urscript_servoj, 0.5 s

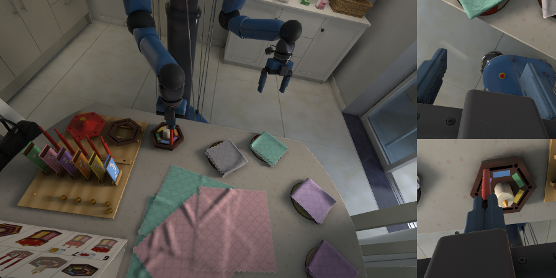R joints -17 11 87 0 -99 30, 487 -92 169, -1 0 -100, -23 -97 0, 5. L joints 29 -14 126 7 -99 -27, 364 340 243, 26 0 -97, 0 -100 0, 94. Torso joints 816. Base. Camera 965 -120 768, -55 22 -81, 16 98 15
servoj([-0.2950, 0.1964, 1.5230, 0.0004, -1.7247, 0.5279]) # right
rq_move(242) # right
servoj([0.4998, -0.2364, 2.2065, 0.1251, -1.7360, -0.4684]) # left
rq_move(0) # left
set_torso([0.816])
set_base([0.000, 0.000, 0.0000])

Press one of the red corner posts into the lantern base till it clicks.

servoj([-0.2948, 0.1989, 1.4607, 0.0007, -1.6661, 0.5278]) # right
rq_move(255) # right
servoj([0.4973, -0.2331, 2.2027, 0.1242, -1.7365, -0.4662]) # left
set_base([0.000, 0.000, -0.0001])
